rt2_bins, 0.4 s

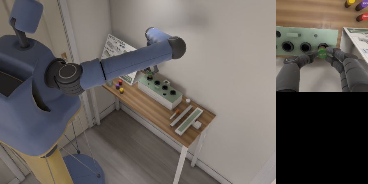R 794 -345 168, 1 0 -100, 28 96 0, 21, tips 0 -24 176, 15 20 178, -15 19 178. Base. Camera -535 -935 1441, 61 32 -72, 47 -88 0

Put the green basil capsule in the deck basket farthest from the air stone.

0 130 131 108 129 127 128 245 128 128 128 128 128 128 128 128 128 128 128 128
